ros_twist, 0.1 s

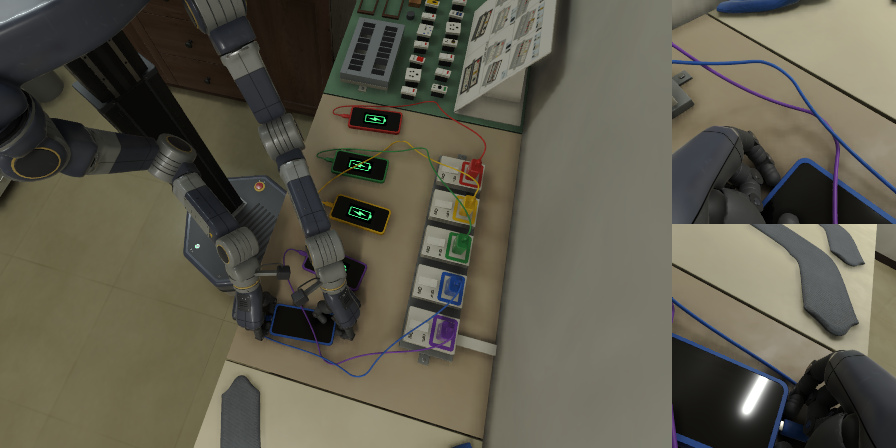R 490 -160 -5, 21 14 -97, 46 -89 -2, 11, tips 15 28 105, 18 64 107, 6 45 67, -10 41 58, -22 40 53. L 608 -81 0, -13 -44 -89, -99 -2 15, 15, tips 20 -29 103, 17 -72 107, 6 -45 63, -10 -43 56, -22 -42 51. Base. Camera 708 -115 920, -26 25 -93, 75 66 -4

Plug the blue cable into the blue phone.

right_twist: {linear: {x: -0.033, y: -0.015, z: -0.009}, angular: {x: 0.11, y: -0.30, z: 0.10}}
right_gripper: {position: 0.014}
right_thumb: {thumb_x: 0.014, thumb_y: -0.007, thumb_z: 0.000}
right_index: {index_x: 0.000, index_y: 0.000, index_z: 0.000}
right_middle: {middle_x: 0.000, middle_y: -0.007, middle_z: 0.030}
right_ring: {ring_x: 0.001, ring_y: -0.014, ring_z: -0.002}
right_little: {little_x: 0.000, little_y: 0.000, little_z: 0.000}
left_twist: {linear: {x: 0.000, y: 0.000, z: 0.000}, angular: {x: 0.00, y: 0.00, z: 0.00}}
left_gripper: {position: 0.018}
left_thumb: {thumb_x: 0.000, thumb_y: 0.000, thumb_z: 0.000}
left_index: {index_x: 0.000, index_y: 0.000, index_z: 0.000}
left_middle: {middle_x: 0.000, middle_y: -0.006, middle_z: 0.021}
left_ring: {ring_x: 0.000, ring_y: 0.000, ring_z: 0.000}
left_little: {little_x: 0.000, little_y: 0.000, little_z: 0.000}
cmd_vel: {linear: {x: 0.000, y: 0.000}, angular: {z: 0.00}}
